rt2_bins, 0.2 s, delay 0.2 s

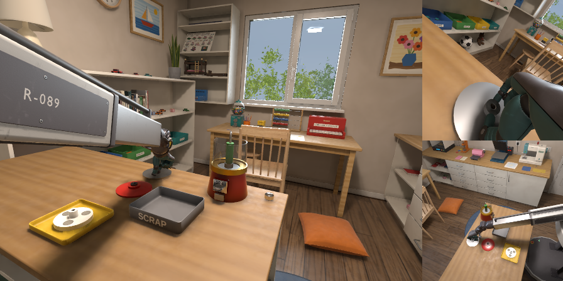R 860 240 6, -3 20 -98, 99 13 0, 6, tips 18 29 104, 18 67 105, 7 32 70, -7 29 65, -17 31 57. Base. Camera 82 -237 380, 93 28 -24, 30 -95 4

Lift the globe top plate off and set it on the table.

0 128 128 129 128 128 128 209 127 123 129 127 134 128 128 129 132 128 128 130 127 128 130 128 128 128
